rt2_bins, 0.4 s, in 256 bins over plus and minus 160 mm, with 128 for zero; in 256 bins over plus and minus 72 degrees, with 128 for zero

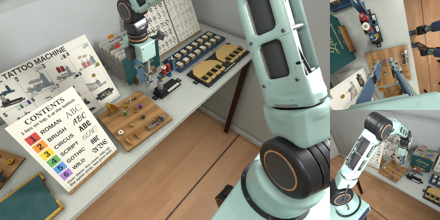R 568 -84 153, 0 0 -100, -100 4 0, 28. Base. Camera 78 279 682, 48 -44 -76, -72 -69 -5

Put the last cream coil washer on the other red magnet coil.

0 118 192 101 128 128 126 203 128 128 128
